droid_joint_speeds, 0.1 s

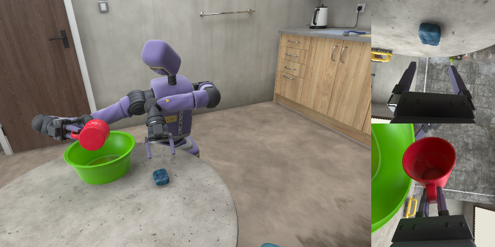R joints -8 66 65 83 143 -80 15, 361 -396 174, 71 70 -4, -16 21 96, 14. L joints 124 -10 -90 88 55 -91 -86, 457 -145 92, 75 -7 -65, 9 100 -1, 68. Torso joints 50. Camera 1130 -261 525, -86 27 -44, 32 95 -5

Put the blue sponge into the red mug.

[-0.21, 0.54, -0.13, -0.37, -0.07, -0.07, 0.98, 0.99, -0.27, -0.27, -0.29, -0.27, -0.30, 0.15, 0.24, 0.00, 0.000]
